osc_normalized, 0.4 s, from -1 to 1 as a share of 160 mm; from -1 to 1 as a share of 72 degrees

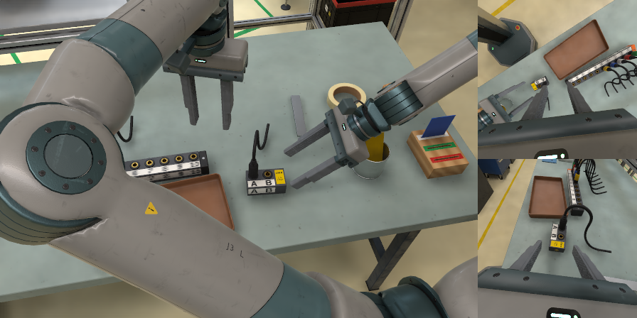R 493 175 72, 11 70 -71, 99 -16 0, 80. L 503 353 264, 0 0 -100, 43 90 0, 50. Camera -13 423 811, 60 -14 -79, -24 -97 -1

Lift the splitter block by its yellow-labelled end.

[0.027, 0.150, -0.265, -0.001, 0.001, -0.007, -0.07, 0.002, 0.000, -0.001, 0.000, 0.000, 0.000, 0.22]
